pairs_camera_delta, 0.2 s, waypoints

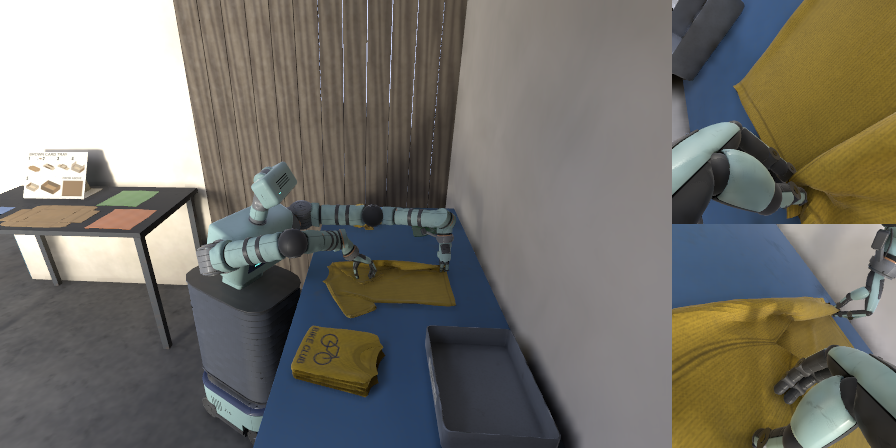R 110 206 1530, 2 91 42, 99 -8 12, 35, tips 12 15 104, 18 63 105, 3 64 105. L 425 180 1539, 10 75 66, -1 -66 75, 0, tips 13 -31 105, 18 -43 106, 3 -38 105. Base. Camera 848, -2 -91 -42

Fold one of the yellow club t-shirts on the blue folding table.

R: position x=-7 y=+3 z=-8 rotation rx=+0.0 ry=+1.8 rz=+0.9 grip=-1 thumb thumb_x=+0 thumb_y=+0 thumb_z=+0 index index_x=+0 index_y=-1 index_z=+0 | L: position x=-1 y=+2 z=-2 rotation rx=-0.8 ry=+0.3 rz=-0.6 thumb thumb_x=+6 thumb_y=-39 thumb_z=-24 index index_x=-3 index_y=+27 index_z=-16 middle middle_x=+2 middle_y=+11 middle_z=-8 | base forward=+0 left=+0 turn_left=+0.0
